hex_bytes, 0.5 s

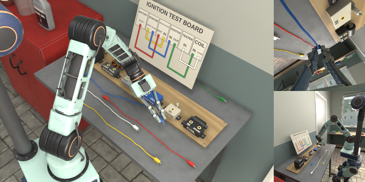R 102 1036 803, 50 67 -56, 84 -22 49, 12. Base. Camera 1123, 0 74 68, 100 0 0

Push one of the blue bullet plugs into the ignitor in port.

8F47E15C693CABEBA2FFF800800800
